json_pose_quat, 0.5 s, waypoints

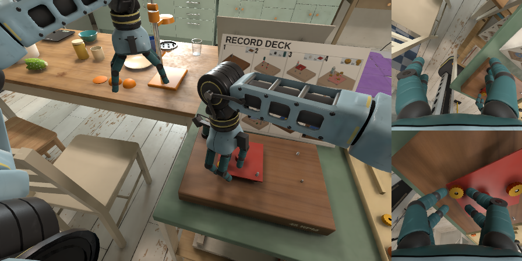R 402 88 84, -5 -20 -98, 97 -25 0, 32, tips 19 -24 131, 19 24 131, -19 24 131, -19 -24 131. L 468 380 214, -1 1 -100, 71 -70 -1, 112, tips 19 66 131, 19 -66 131, -19 -66 131, -19 66 131. Base. Camera 126 39 492, 62 31 -72, 45 -89 0
{"right": {"position": [0.402, 0.088, 0.084], "rotation": [0.063, 0.787, 0.608, -0.083], "gripper": 0.032, "thumb": [0.019, -0.024, 0.131], "index": [0.019, 0.024, 0.131], "middle": [-0.019, 0.024, 0.131], "ring": [-0.019, -0.024, 0.131]}, "left": {"position": [0.468, 0.380, 0.214], "rotation": [0.003, -0.923, -0.385, 0.002], "gripper": 0.112, "thumb": [0.019, 0.066, 0.131], "index": [0.019, -0.066, 0.131], "middle": [-0.019, -0.066, 0.131], "ring": [-0.019, 0.066, 0.131]}, "base": [0.000, 0.000, 0.000]}

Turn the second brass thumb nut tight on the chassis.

{"right": {"position": [0.403, 0.088, 0.084], "rotation": [0.064, 0.773, 0.626, -0.081], "gripper": 0.023, "thumb": [0.019, -0.019, 0.131], "index": [0.019, 0.020, 0.131], "middle": [-0.019, 0.020, 0.131], "ring": [-0.019, -0.015, 0.131]}, "left": {"rotation": [0.000, -0.925, -0.381, 0.001]}, "base": [0.000, 0.000, 0.001]}
